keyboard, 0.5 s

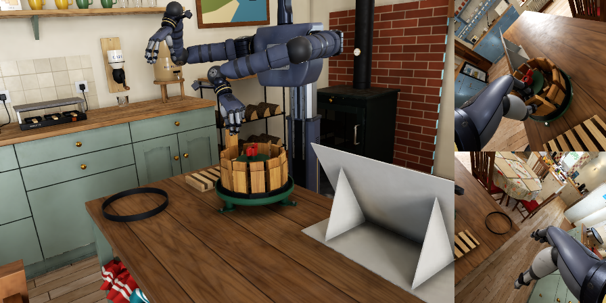R -272 66 1549, 0 100 0, -64 0 -77, 96, tips 15 -12 123, 21 106 124, 4 106 125, -13 107 122, -28 104 102. L -9 325 1266, 0 100 0, -50 0 87, 7, tips 15 -37 124, 23 -59 125, 6 -59 125, -10 -42 56, -22 -41 51. Base. Camera 560, -2 30 95, 100 7 0

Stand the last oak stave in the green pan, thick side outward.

L> d8 f22 s5 q3 x7
